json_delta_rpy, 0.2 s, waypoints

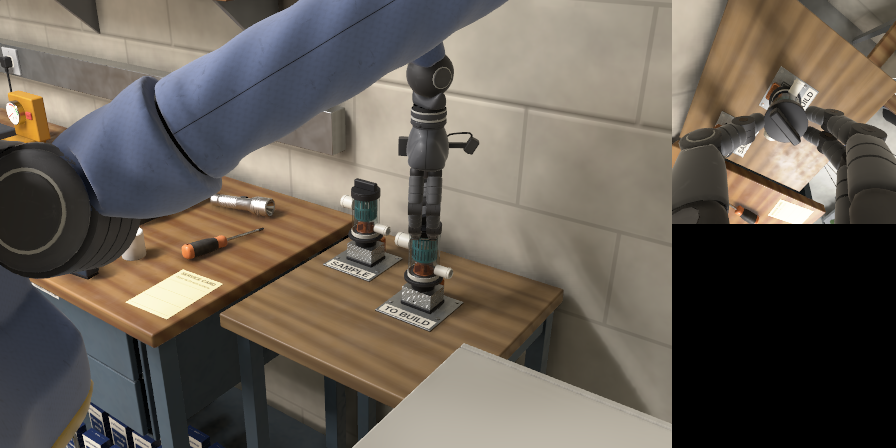R 618 -597 177, 0 -1 -100, -100 -1 0, 50, tips 0 -36 176, 15 37 178, -15 37 178. Camera -562 -653 726, 89 16 -43, 17 -98 -2

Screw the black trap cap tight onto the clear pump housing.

{"arm": {"position": {"x": -1.9, "y": -0.2, "z": 2.0}, "rotation": {"roll": 0.0, "pitch": 0.1, "yaw": -25.5}, "grip": 0.24, "thumb": {"thumb_x": 0.0, "thumb_y": 14.9, "thumb_z": -3.4}, "index": {"index_x": 0.0, "index_y": -11.5, "index_z": -2.4}, "middle": {"middle_x": 0.0, "middle_y": -12.5, "middle_z": -2.7}}}
